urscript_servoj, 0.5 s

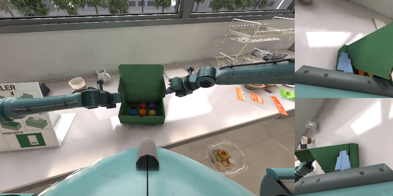R joints 109 48 -123 114 80 -26 71, 498 -101 970, 42 54 -73, 16 -84 -53, 0. L joints 75 55 -94 123 32 -56 86, 494 151 921, 67 -24 -70, -9 -96 25, 0. Torso joints 395. Base. Head 0 46. Camera 108 0 1324, 70 0 -72, 0 -100 0
servoj([1.9072, 0.8360, -2.1510, 1.9902, 1.3944, -0.4558, 1.2339]) # right
rq_move(255) # right
servoj([1.3015, 0.9661, -1.6386, 2.1543, 0.5584, -0.9720, 1.5039]) # left
rq_move(255) # left
set_torso([0.395])
set_base([0.000, 0.000, 0.0000])
set_head([0.0009, 0.7998])

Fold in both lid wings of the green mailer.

servoj([1.7947, 0.5673, -2.0183, 2.0333, 0.7351, -0.9085, 1.8416]) # right
rq_move(254) # right
servoj([1.2894, 0.9509, -1.6514, 2.1262, 0.5637, -0.9659, 1.5002]) # left
set_base([0.000, 0.000, -0.0001])
